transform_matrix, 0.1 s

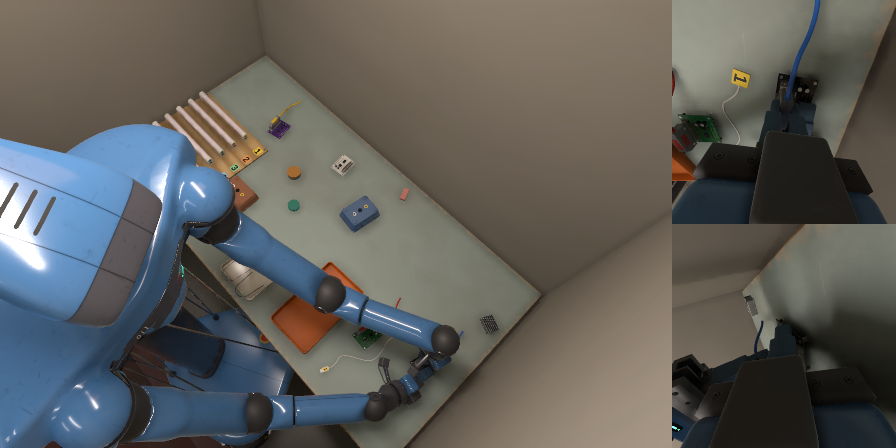R 692 119 19, 60 66 -45, -29 -34 -89, 0. L 671 152 55, -2 -3 -100, 75 -66 0, 13. Base. Camera 472 -134 1416, -12 41 -90, 95 30 1
right matrix: 0.746 -0.293 0.598 0.692 -0.666 -0.340 0.664 0.119 0.008 -0.894 -0.449 0.019; gripper: 0.000
left matrix: 0.664 0.748 -0.017 0.671 0.747 -0.664 -0.026 0.152 -0.031 0.004 -1.000 0.055; gripper: 0.013
base: 0.000 0.000 0.000

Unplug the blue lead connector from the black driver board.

right matrix: 0.751 -0.332 0.570 0.686 -0.660 -0.376 0.651 0.119 -0.001 -0.865 -0.501 -0.003
left matrix: 0.663 0.748 -0.021 0.675 0.748 -0.664 -0.026 0.153 -0.034 0.001 -0.999 0.056; gripper: 0.000
base: 0.000 0.000 0.001
